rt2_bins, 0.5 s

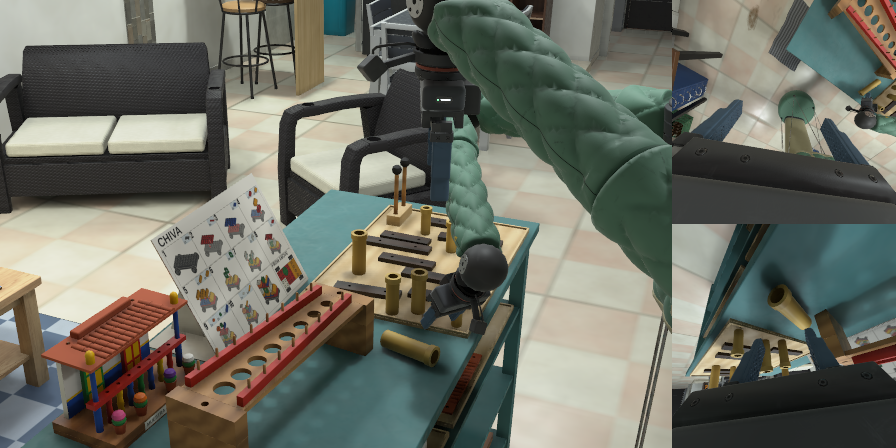R 541 -213 122, 32 -49 -81, 84 55 0, 57. L 590 319 635, 0 0 -100, 0 -100 0, 110. Base. Camera 644 1303 1003, 6 -91 -41, -100 -7 0

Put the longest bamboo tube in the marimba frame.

0 109 138 102 110 115 180 123 128 128 128 128 128 128 0 128 128 128
